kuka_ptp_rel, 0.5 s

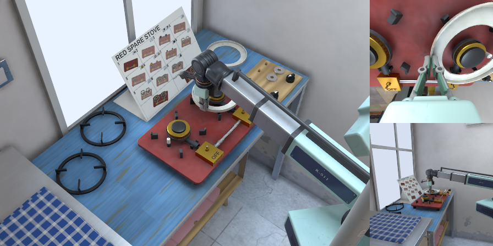R joints -36 99 123 123 -3 -98 -14, 625 402 104, 5 -3 -100, 76 -65 6, 3. Torso joints 536. Base. Camera -433 630 1241, 65 -9 -75, -14 -99 0

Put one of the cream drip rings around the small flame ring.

PTP_REL {A1 0.01, A2 -0.80, A3 -0.7, A4 -0.7, A5 0.00, A6 0.80, A7 0.04}
GRIP(0.3)
